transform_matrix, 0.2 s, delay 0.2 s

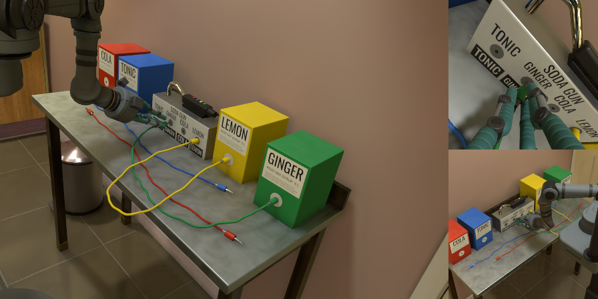R 595 32 68, 87 -2 -50, 50 -1 87, 19. Camera -81 -893 605, 65 59 -47, 72 -68 15
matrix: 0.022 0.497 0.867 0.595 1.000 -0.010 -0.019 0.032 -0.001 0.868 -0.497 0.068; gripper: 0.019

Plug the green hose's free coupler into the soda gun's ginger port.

matrix: 0.024 0.497 0.868 0.606 1.000 -0.010 -0.021 0.031 -0.002 0.868 -0.497 0.068; gripper: 0.010
